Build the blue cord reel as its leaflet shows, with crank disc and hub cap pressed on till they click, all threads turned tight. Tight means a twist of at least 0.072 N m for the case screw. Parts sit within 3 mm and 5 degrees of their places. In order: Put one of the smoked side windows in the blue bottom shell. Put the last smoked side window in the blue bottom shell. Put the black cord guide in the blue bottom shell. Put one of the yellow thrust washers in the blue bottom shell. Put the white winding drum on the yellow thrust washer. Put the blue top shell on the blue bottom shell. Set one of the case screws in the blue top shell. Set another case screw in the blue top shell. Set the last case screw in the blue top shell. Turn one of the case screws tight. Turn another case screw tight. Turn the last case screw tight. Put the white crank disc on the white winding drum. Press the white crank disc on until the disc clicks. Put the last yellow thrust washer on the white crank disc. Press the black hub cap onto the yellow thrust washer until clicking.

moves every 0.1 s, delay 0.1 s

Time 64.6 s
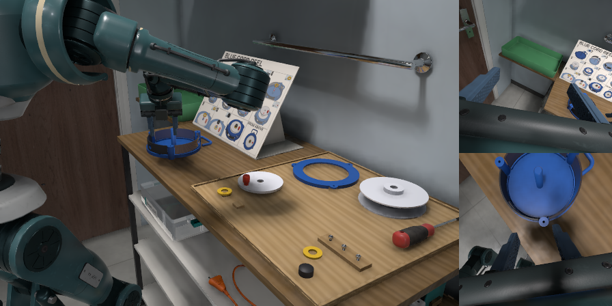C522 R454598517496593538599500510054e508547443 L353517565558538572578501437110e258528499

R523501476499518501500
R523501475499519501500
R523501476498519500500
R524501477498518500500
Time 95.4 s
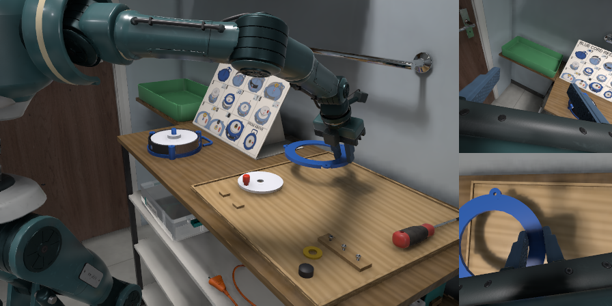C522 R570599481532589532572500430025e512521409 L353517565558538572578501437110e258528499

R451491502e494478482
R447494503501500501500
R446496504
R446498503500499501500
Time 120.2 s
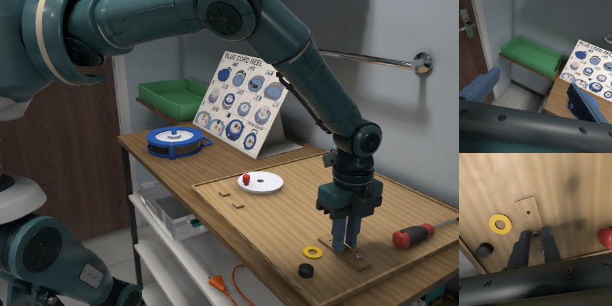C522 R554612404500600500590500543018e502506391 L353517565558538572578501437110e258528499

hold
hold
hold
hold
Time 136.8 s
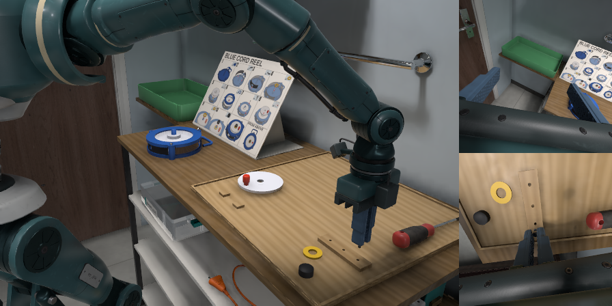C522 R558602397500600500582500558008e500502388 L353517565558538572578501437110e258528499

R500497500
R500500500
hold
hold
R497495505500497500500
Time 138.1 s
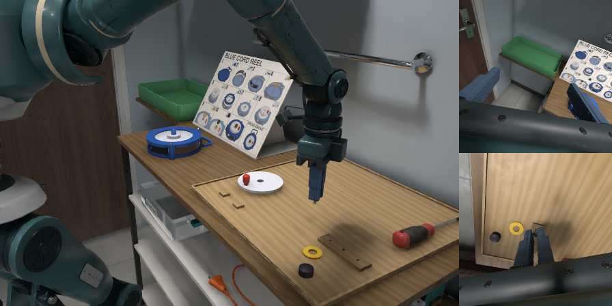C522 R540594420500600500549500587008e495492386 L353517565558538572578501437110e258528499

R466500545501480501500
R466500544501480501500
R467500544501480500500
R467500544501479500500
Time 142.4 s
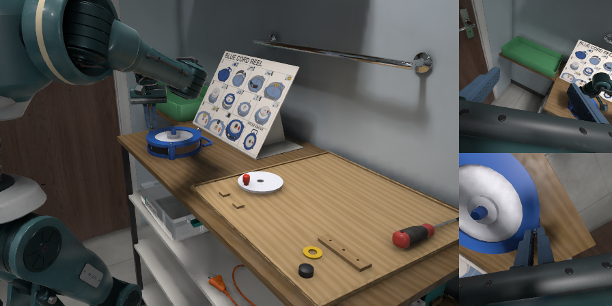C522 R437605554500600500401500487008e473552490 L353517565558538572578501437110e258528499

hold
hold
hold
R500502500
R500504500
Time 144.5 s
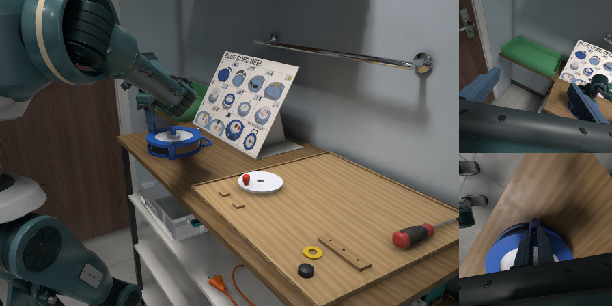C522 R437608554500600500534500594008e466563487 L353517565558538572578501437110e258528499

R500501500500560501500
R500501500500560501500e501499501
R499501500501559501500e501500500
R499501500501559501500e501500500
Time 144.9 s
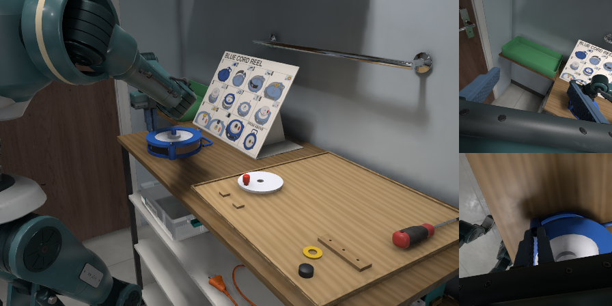C522 R437608554500600500590500544008e466563487 L353517565558538572578501437110e258528499

R499501500500559502500e501499500
R500501500500559502500
R500501500500560502500e500500500
R500501500500559501500
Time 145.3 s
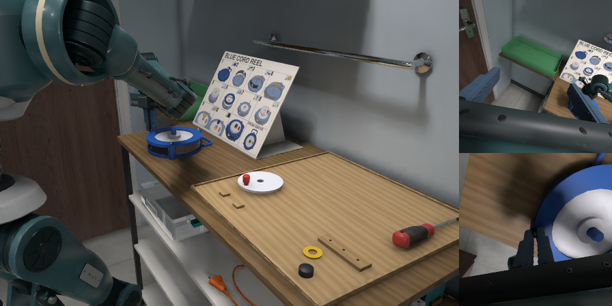C522 R437608554500600500592500461008e466563487 L353517565558538572578501437110e258528499

R500501500500560501500e501499500
R499500500500559501500e501499500
R500500500501559501500e501500500
R500500500501559501500e501499500
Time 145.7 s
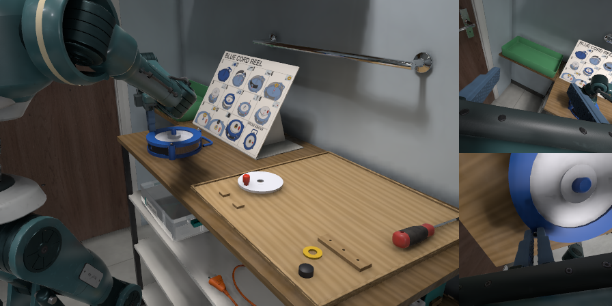C522 R437608554501600500520500402008e466563487 L353517565558538572578501437110e258528499

R500500500500556501500
R500500500500535501500
R499500500500513501500
hold
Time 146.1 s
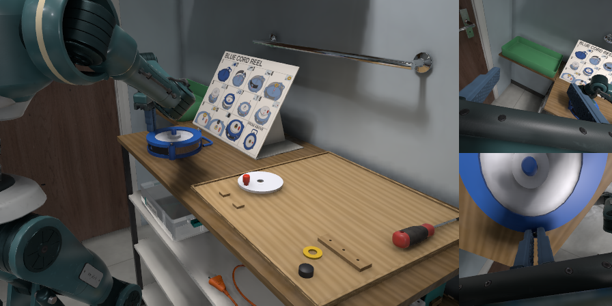C522 R437608554500600500467500406008e465564487 L353517565558538572578501437110e258528499

hold
R500500500500500500510
R500500500500500500508
hold
hold
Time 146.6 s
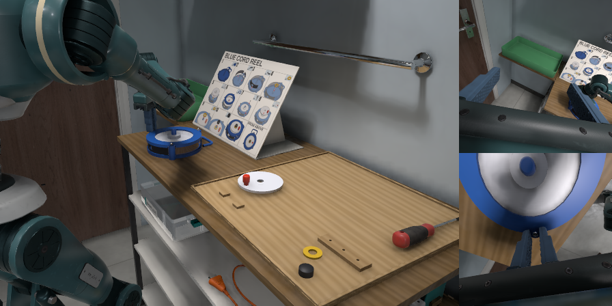C522 R437608554500600500467500406016e465564487 L353517565558538572578501437110e258528499

R500500500500488500500
R500499500500465499500
R501498500500448499500
R501499500500442499500
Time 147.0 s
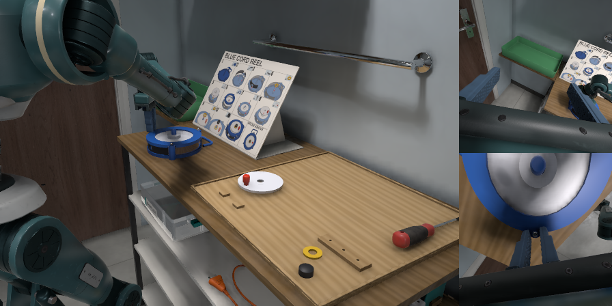C522 R437608554500600500488500401016e466562487 L353517565558538572578501437110e258528499

R501500500500441499500
R500500500500441499500
R500499501500442499500
R500500500499442499500
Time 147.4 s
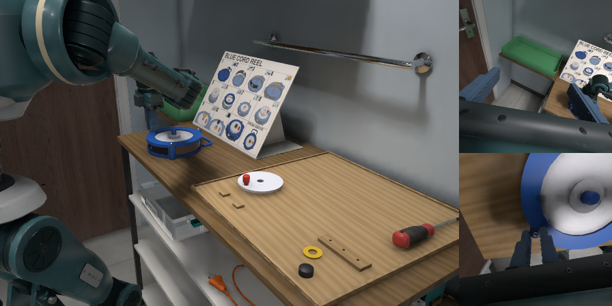C522 R437608554500600500574500433016e471556489 L353517565558538572578501437110e258528499

R500500500499442499500
R500500500500442499500
R500500500500442499500
R500500500500441499500
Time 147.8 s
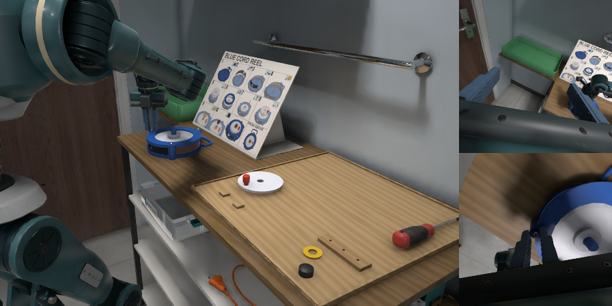C522 R437608554500600500599500511016e474552490 L353517565558538572578501437110e258528499

R500500500500441499500e503494501
R500500500500441499500
R500500500500442499500
R500500500499442499500
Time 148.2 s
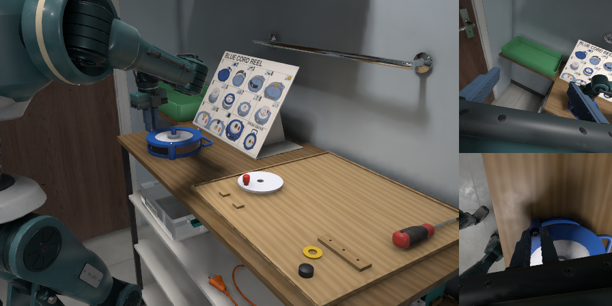C522 R437608554500600500565500576016e475550490 L353517565558538572578501437110e258527499

R500500500499441498500
R500500500500442499500
R500500500500442499500
R501501500500441499500e501496502
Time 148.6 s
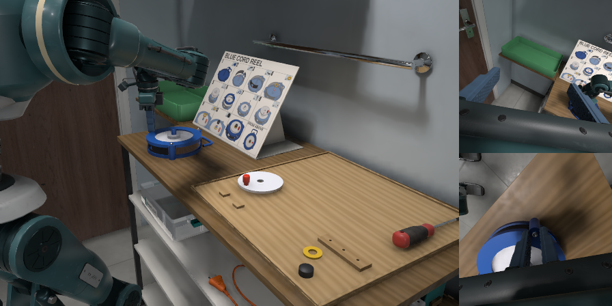C522 R437608554500600500486500599016e476546491 L353517565558538572578501437110e258527499

R500500500499442499500
R501501500499442498500
R500500500500441498500
R500500500500442499500
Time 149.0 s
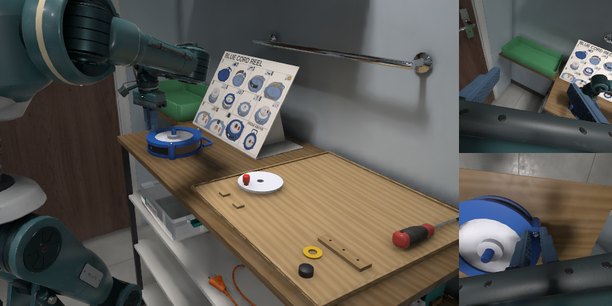C522 R437608554500600500416500555016e476543492 L353517565558538572578501437110e258528499

R500500500499454499500
R501500500499477500500
R500500500500494500500
R500500500
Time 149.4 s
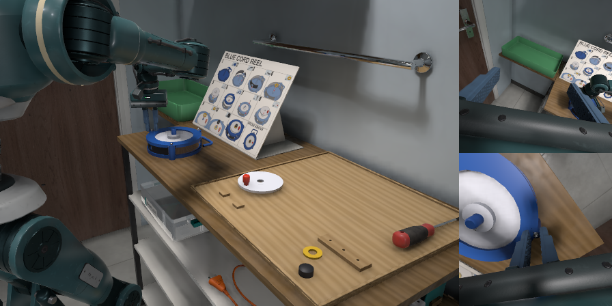C522 R437608554500600499400500495016e476541493 L353517565558538572578501437110e258528499

hold
R500500500500500500484
hold
hold
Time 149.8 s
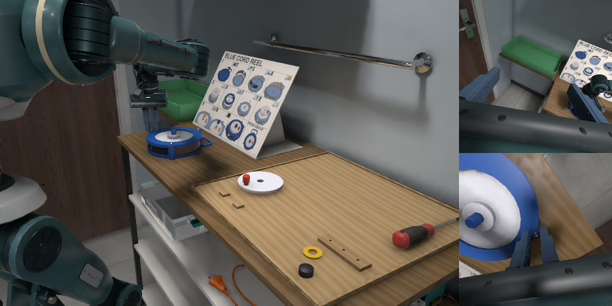C522 R437608554500600500400500495012e476541493 L353517565558538572578501437110e258528499

hold
R500500500500513500500
R500500500500536501500
R500500500501553501500
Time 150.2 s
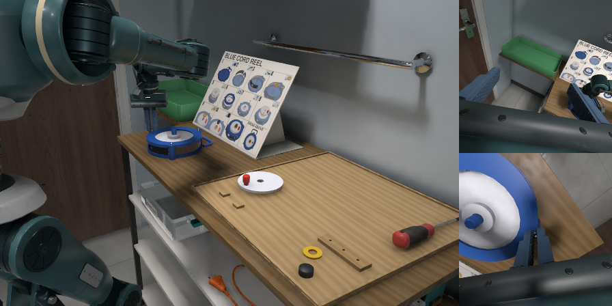C522 R437608554500600500400500508008e476542493 L353517565558538572578501437110e258528499

R499500500501559501500e499509497
R499500500500559502500
R499500500501558502500
R500500501501558502500
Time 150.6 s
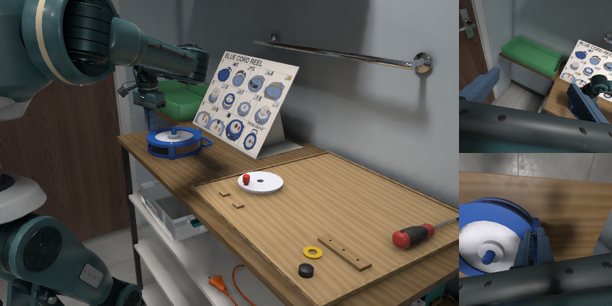C522 R437608554500600499441500580008e476545492 L353517565558538572578501437110e258528499

R500500500501559502500
R500500500501560501500
R499500500500560501500
R499500500500559502500
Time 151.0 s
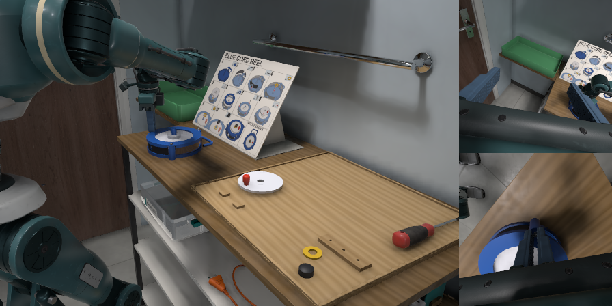C522 R437608554500600500512500599008e475547491 L353517565558538572578501437110e258528499

R499500500501559502500
R500499500501559501500
R500499500500559501500
R500500500500559501500e494511498
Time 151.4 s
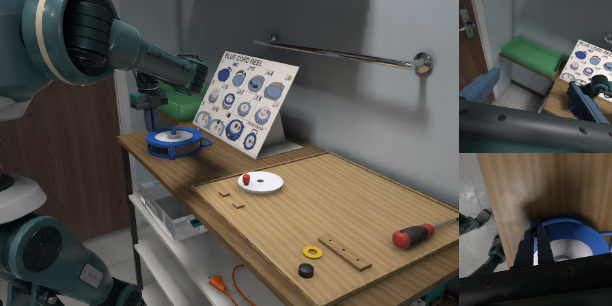C522 R437608554500600500589500546008e474551490 L353517565558538572578501437110e258528499

R499500500500559501500
R500499500501559501500
R500499500501559501500
R500500500501559502500
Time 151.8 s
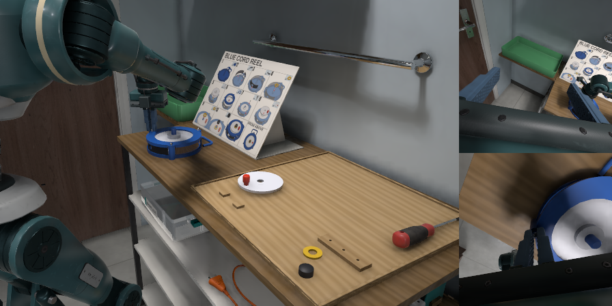C522 R437608554501600500596500473008e472555489 L353517565558538572578501437110e258528499

R499500500500559502500
R499500500500559501500
R500499500500560501500
R500499500501559501500
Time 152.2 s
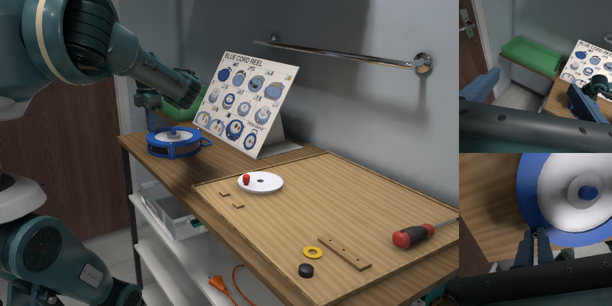C522 R437608554501600500532499405008e469559488 L353517565558538572578501437110e258528499

R500500500501559501500e490513496
R500500500500546501500
R500500500500523501500
hold
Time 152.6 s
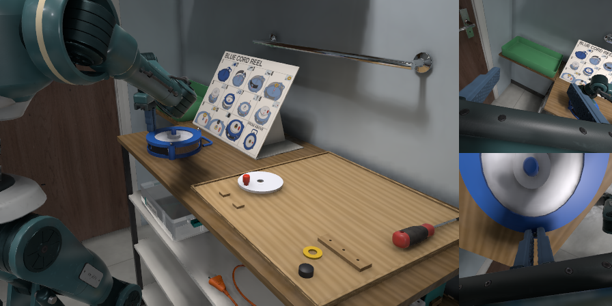C522 R437608554500600500464500407008e466563487 L353517565558538572578501437110e258528499

R500499500
R500499500500500500500
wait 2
R500499500500500500510
R500499500500500500508
hold
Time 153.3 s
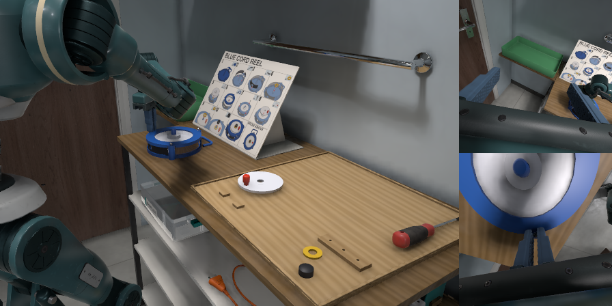C522 R437608554500600500459500409015e466563487 L353517565558538572578501437110e258528499

hold
R500500500500488500500
R500500500500467499500
R500500500500451499500
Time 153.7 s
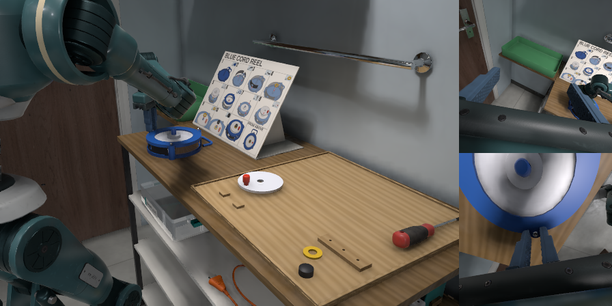C522 R437608554500600500465500406016e466563487 L353517565558538572578501437110e258528499

R500500500500446499500
R500499500500446499500
R500499500500446499500
R500500500500446499500
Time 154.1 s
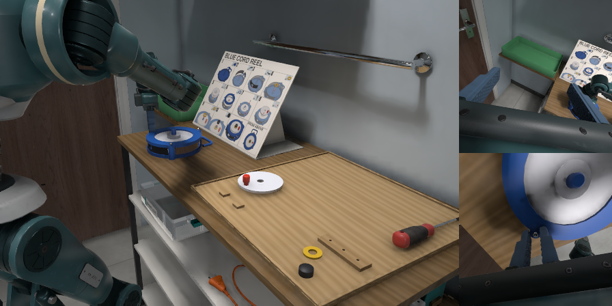C522 R437608554500600500538500408016e470558488 L353517565558538572578501437110e258528499

R501500500500445499500e505493502
R500500500499445499500
R500500500500446499500
R500500500500446499500
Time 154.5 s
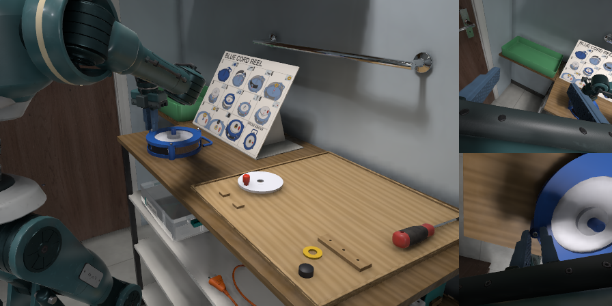C522 R437608554500600500593500463016e472555489 L353517565558538572578501437110e258528499

R500500500500445499500
R500500500500446499500
R500500500500445499500
R500500500500445499500
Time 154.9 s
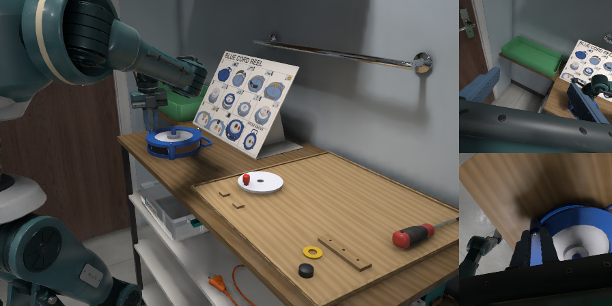C522 R437608554500600500587500549016e475550490 L353517565558538572578501437110e258528499

R500500500500445499500e501496502
R501500500500445498500
R500500500499446498500
R500500500499445499500
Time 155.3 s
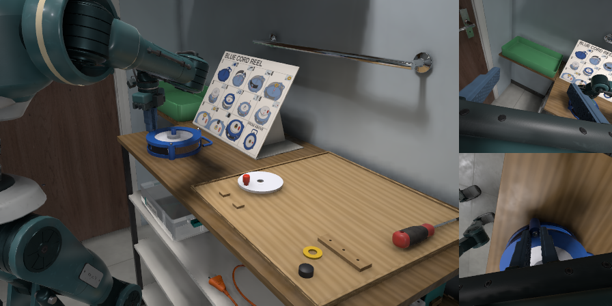C522 R437608554500600501536500593016e475548491 L353517565558538572578501437110e258528499

R500500500500445499500
R500500500500445499500
R500500500499445499500
R500501500499446499500
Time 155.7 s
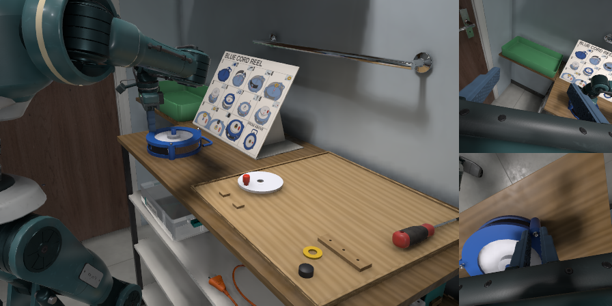C522 R437608554500600500449500586016e476544492 L353517565558538572578501437110e258528499

R501501500500445499500
R501500500500445499500
R500500500499446499500
R500500500499458499500e499499501
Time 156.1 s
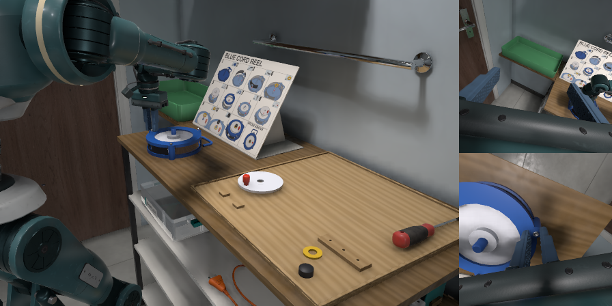C522 R437608554500600500406500533016e476542492 L353517565558538572578501437110e258528499

R500500500500478499500
R500500500
R500500500
hold
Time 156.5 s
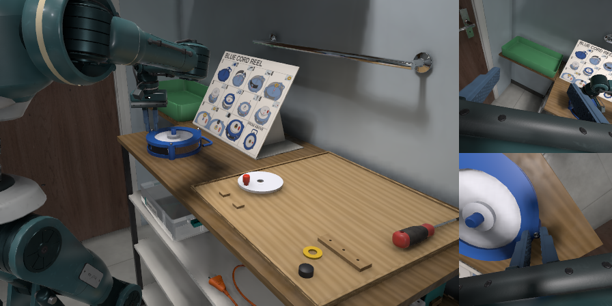C522 R437608554500600500400500494016e476542493 L353517565558538572578501437110e258528499

R500500500500500500484
hold
hold
hold
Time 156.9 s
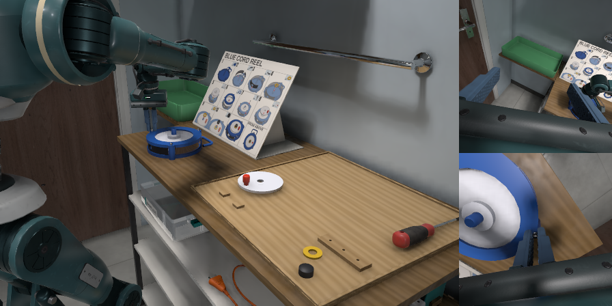C522 R437608554500600500400500494009e476542493 L353517565558538572578501437110e258528499

R500500500500513500500
R500500500500536501500
R500500500501553501500
R500500500501559502500
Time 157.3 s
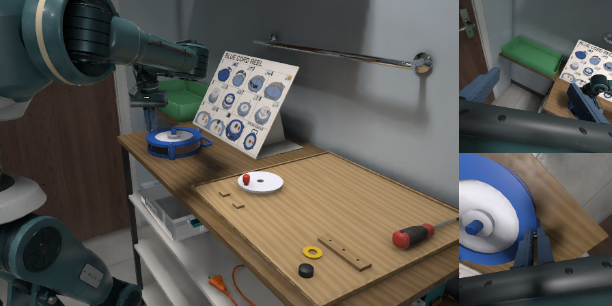C522 R437608554500600499404500528008e476543493 L353517565558538572578501437110e258528499

R500500500501559502500
R499500500500559502500
R499500500500559501500
R499500500501559501500
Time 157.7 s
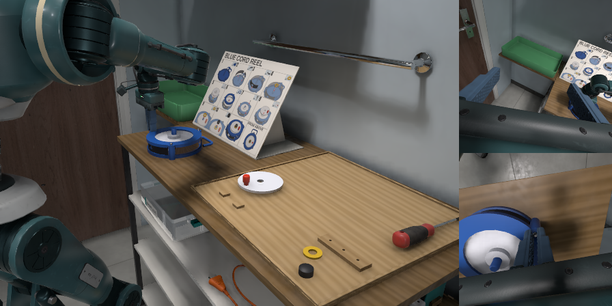C522 R437608554500600500450500586008e476545492 L353517565558538572578501437110e258528499

R500500500501560501500
R500500500501559502500
R500500500501559502500
R500500500501559501500e496511497
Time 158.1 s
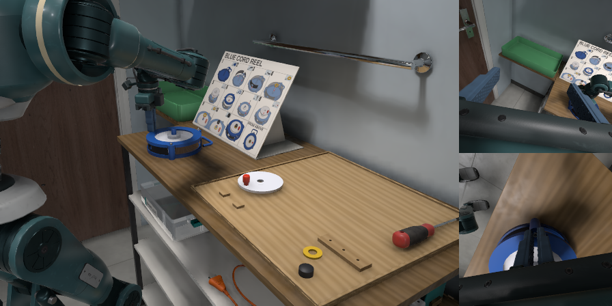C522 R437608554500600500532500595008e475548491 L353517565558538572578501437110e258528499

R500500500500559501500
R499499500500560501500
R499499500500559501500
R500499500501559502500
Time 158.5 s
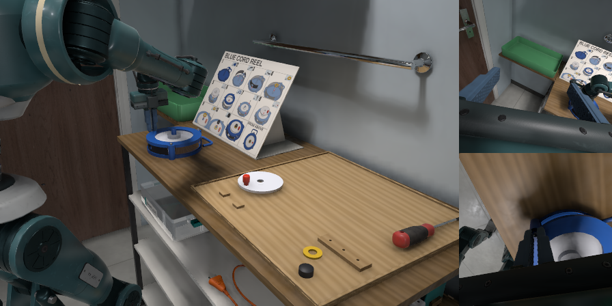C522 R437608554500600500593500536008e473552490 L353517565558538572578501437110e258527499

R500500500501559502500
R500500500500559501500
R499500500500559501500
R499499500500559501500
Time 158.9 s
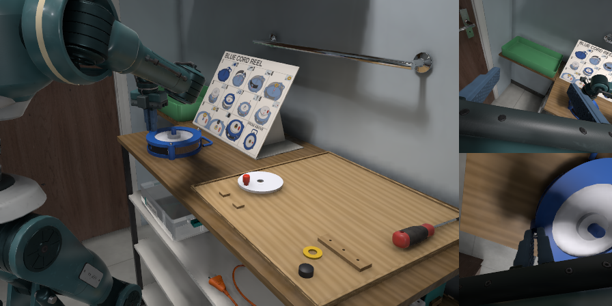C522 R437608554500600500583500444008e471556489 L353517565558538572578501437110e258527499

R500499500501559501500
R500500500501559501500
R500500500501558502500e491514496
R499500500500560502500
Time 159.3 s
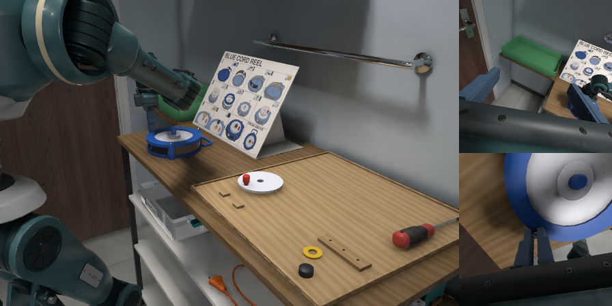C522 R437608554501600500522500402008e469559488 L353517565558538572578501437110e258527499

R500499499500547501500
R500499500500523500500
hold
hold
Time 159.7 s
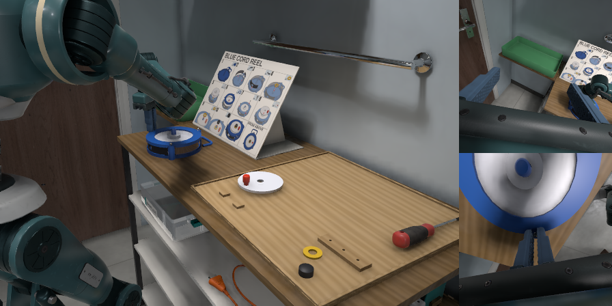C522 R437608554500600500460500409008e466563487 L353517565558538572578501437110e258528499

hold
hold
R500499500500500500510
R500499500500500500508
hold
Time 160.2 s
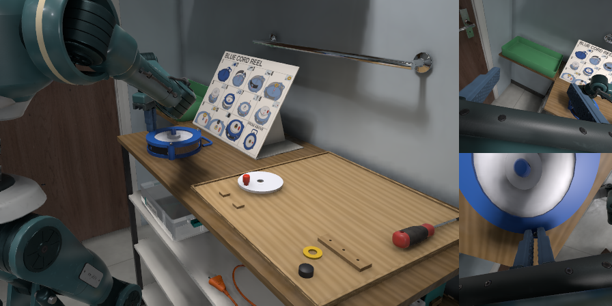C522 R437608554500600500459500409017e466563487 L353517565558538572578501437110e258528499

hold
R500501499500496500500
R500500500500478500500
R500499500500458499500
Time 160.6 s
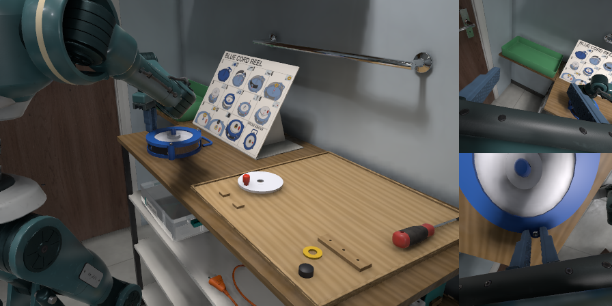C522 R437608554500600500461500408016e466563487 L353517565558538572578501437110e258528499

R500499500500448499500
R500500500500446499500
R500500500500446499500
R500499500500445499500
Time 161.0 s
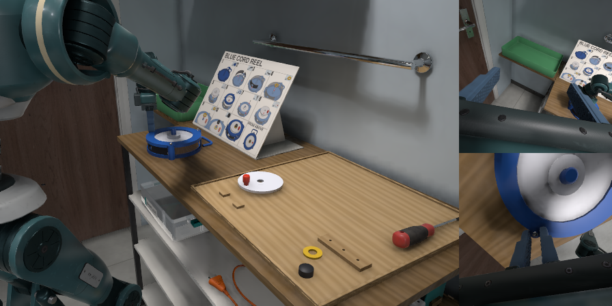C522 R437608554500600500528500404016e469559488 L353517565558538572578501437110e258528499

R500500500499445499500
R501500500499445499500
R500500500500445499500e504494501
R500500500500446499500
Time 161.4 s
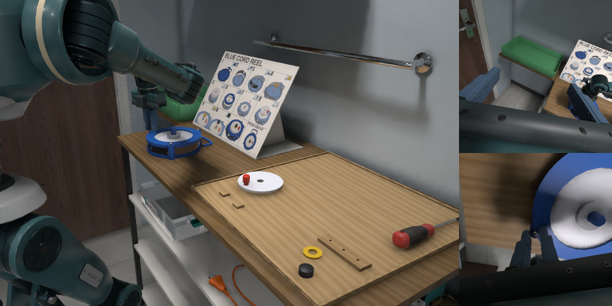C522 R437608554500600500593500462016e473554489 L353517565558538572578501437110e258528499

R500500500500445499500
R501499501500445499500
R500500500500445499500
R500500500500446499500
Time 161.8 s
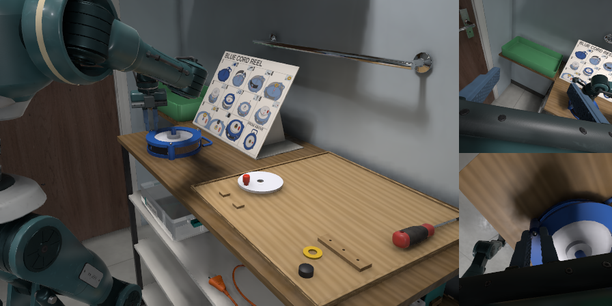C522 R437608554500600500595500531016e474551490 L353517565558538572578501437110e258527499

R500500500499446499500
R500500500499445499500
R500500500500445499500
R500500500500446499500e502496501
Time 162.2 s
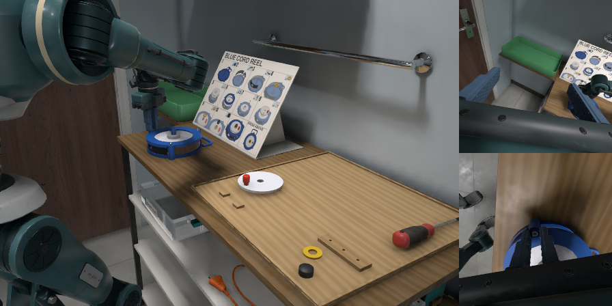C522 R437608554500600500544500590016e475548491 L353517565558538572578501437110e258527499

R500500500500446499500
R500500500499445499500
R500500500499445499500
R500501500500445499500
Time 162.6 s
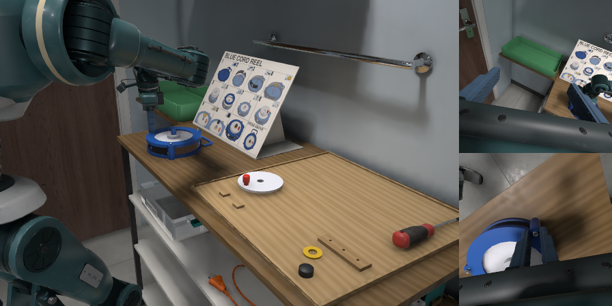C522 R437608554500600500458500591016e476544492 L353517565558538572578501437110e258528499

R500501500500446499500
R501500500500445499500
R500500500500445498500
R500500500499449498500
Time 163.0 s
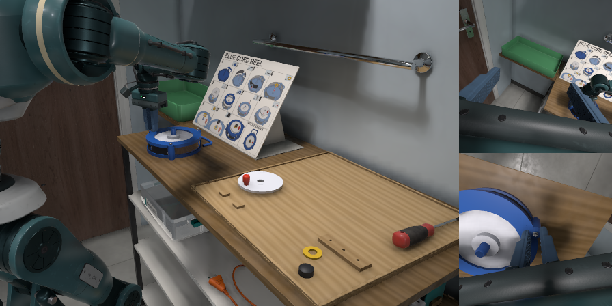C522 R437608554500600500406500533016e476542493 L353517565558538572578501437110e258528499

R500500500499468499500
R500500500500488500500
hold
R500500500
